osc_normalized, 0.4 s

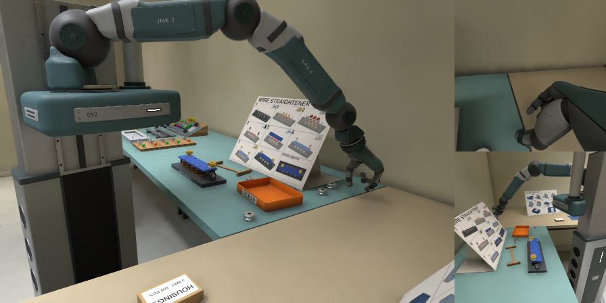R 424 613 30, -30 16 -94, 86 48 -19, 19, tips 15 23 124, 16 72 125, 6 44 74. Base. Camera 732 -227 331, -70 68 -24, 70 72 0

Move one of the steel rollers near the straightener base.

[-0.262, -0.034, -0.005, -0.017, -0.026, 0.122, 0.51, 0.000, 0.000, 0.000, 0.000, 0.000, 0.000, 0.000, 0.000, 0.000, 0.000, 0.000, 0.000]
